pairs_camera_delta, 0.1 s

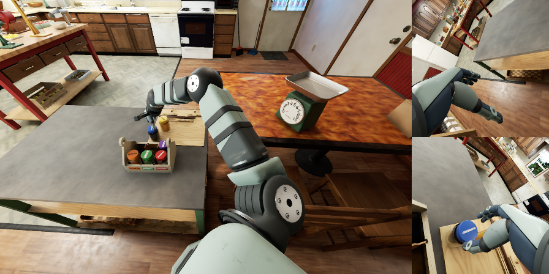R -282 -67 751, -10 72 69, -54 -62 57, 59, tips 13 4 105, 20 76 105, 5 75 106, -8 33 55. L -545 296 212, 0 67 74, 77 48 -43, 81, tips 13 10 103, 18 -89 104, 3 -89 105, -11 -90 102. Base. Head -50 48. Camera 640, 0 -67 -74

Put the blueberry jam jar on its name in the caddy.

R: position x=-3 y=+10 z=+8 grip=+1 thumb thumb_x=+0 thumb_y=+0 thumb_z=+0 index index_x=+0 index_y=+0 index_z=+0 ring ring_x=+0 ring_y=+0 ring_z=+0 | L: position x=+0 y=+0 z=+0 rotation rx=+0.0 ry=+0.0 rz=+0.0 | base forward=+0 left=+0 turn_left=+0.0
